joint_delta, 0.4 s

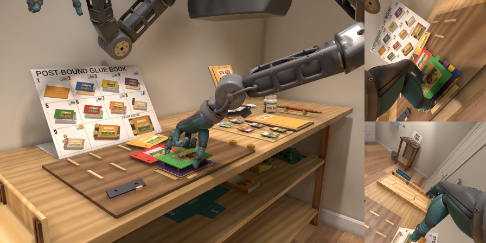R joints 33 23 -14 126 23 -114 26, 506 -214 432, 0 0 -100, 100 0 0, 96, tips 15 -12 123, 21 106 124, 4 106 125, -13 107 122. L joints 24 51 -76 110 50 -29 -48, 338 98 43, 33 -3 -94, 11 99 1, 54, tips 15 -10 124, 21 -42 64, 4 -116 124, -10 -41 66. Torso joints 593. Base. Camera 883 596 333, -71 -67 -24, -69 73 0

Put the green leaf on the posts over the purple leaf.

L499498498495500503498485t500494500i499500500m500506502r500500500
